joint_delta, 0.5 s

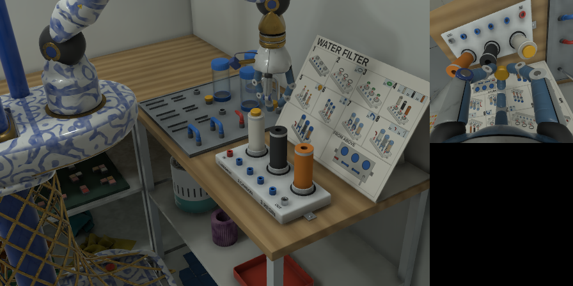R joints 44 36 7 85 -4 59 -81, 466 -325 206, 0 1 -100, 71 71 1, 22, tips 0 -18 147, 16 10 146, -18 10 147. Torso joints 584. Base. Camera -135 -1278 782, 36 77 -52, 89 -45 -6

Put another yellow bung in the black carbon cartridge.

R523539495450497507470485t500509496i491495496m511491494
